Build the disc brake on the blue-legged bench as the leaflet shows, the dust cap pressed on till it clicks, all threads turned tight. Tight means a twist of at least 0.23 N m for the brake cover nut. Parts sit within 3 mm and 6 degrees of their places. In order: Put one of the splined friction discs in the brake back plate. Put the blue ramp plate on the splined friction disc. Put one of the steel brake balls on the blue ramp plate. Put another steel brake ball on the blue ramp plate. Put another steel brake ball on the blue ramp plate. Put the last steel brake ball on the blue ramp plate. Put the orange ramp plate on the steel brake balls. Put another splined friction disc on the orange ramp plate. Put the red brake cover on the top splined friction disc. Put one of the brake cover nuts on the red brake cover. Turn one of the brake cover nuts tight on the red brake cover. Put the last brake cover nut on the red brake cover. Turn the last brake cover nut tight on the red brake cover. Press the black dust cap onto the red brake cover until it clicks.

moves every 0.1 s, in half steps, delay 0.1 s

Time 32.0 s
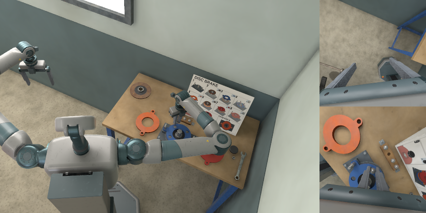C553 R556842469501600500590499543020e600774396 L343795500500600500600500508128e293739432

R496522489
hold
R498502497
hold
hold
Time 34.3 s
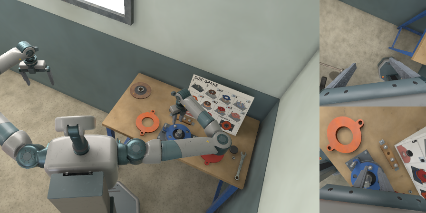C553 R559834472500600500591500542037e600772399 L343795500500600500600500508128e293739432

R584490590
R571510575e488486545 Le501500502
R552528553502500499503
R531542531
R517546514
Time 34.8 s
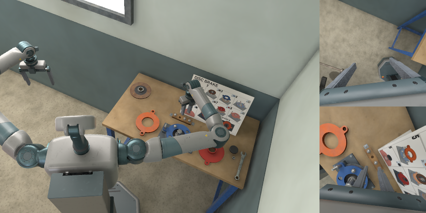C553 R573834488499600499590501543040e598771407 L343795500500600500600500508128e293739432

R505536504
hold
hold
hold
hold
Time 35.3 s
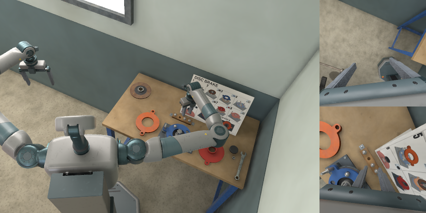C553 R575840489500600500591500542040e598771407 L343795500500600500600500508128e293739432

hold
hold
R499514498
R499534498
R500556500
R498568501
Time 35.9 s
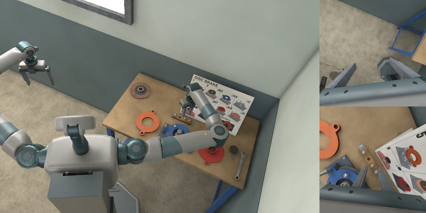C553 R575845489500600500591500542040e598772407 L343795500500600500600500508128e293739432

R498566501
R497554499
R499536498
R498520497
hold
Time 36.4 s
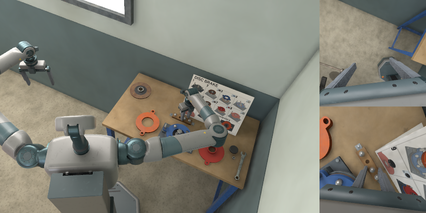C553 R575855489500600500591500542040e598773409 L343795500500600500600500508128e293739432

hold
R499498498
R499498498500500500477
hold
hold
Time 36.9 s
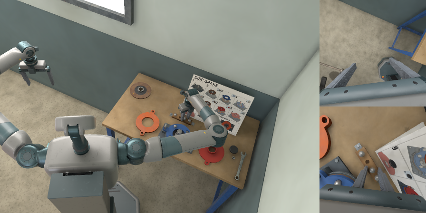C553 R575856489500600500591500542020e598773409 L343795500500600500600500508128e293739432

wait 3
R499474498
R499450494
R499426478
R501420452
R503438414
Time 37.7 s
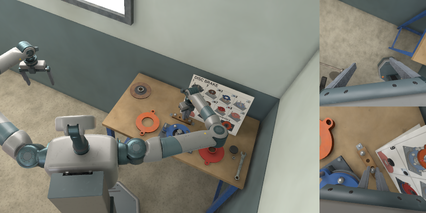C553 R575849488500600500591500543020e599773405 L343795500500600500600500508128e293739432

R504462383
R503484366e513526379
R503494366e508530379
R501506390
R499514423
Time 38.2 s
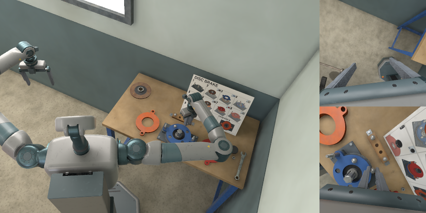C553 R576843465500600501591500542020e601777382 L343795500500600500600500508128e293739432

R498514455
R498510480
hold
hold
hold
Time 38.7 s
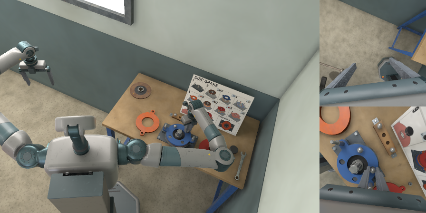C553 R575845458500600500590500543020e601778377 L343795500500600500600500508128e293739432

hold
R498504497
R496510497
R497510499
R499508498502500499514
R499502498
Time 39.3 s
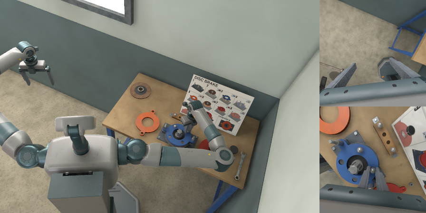C553 R575847458500600500591500542023e601778377 L343795500500600500600500508128e293739432

hold
hold
hold
hold
R499478498
R500456500
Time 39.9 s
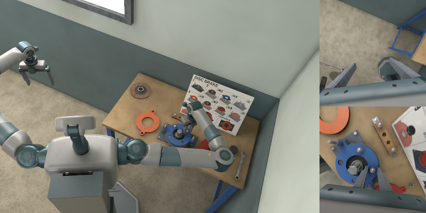C553 R575847458500600500591500542034e601778377 L343795500500600500600500508128e293739432

R501428511
R507414528500500500503
R515424560
R524448592
R529472614
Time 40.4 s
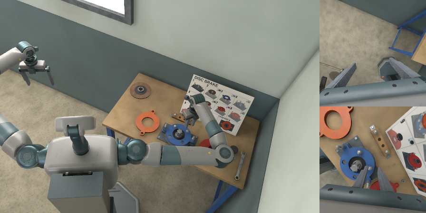C553 R578833466500600500591500542037e601776385 L343795500500600500600500508128e293739432

R531490618
R525510598
R518528570502500499503
R510542538
R505546518
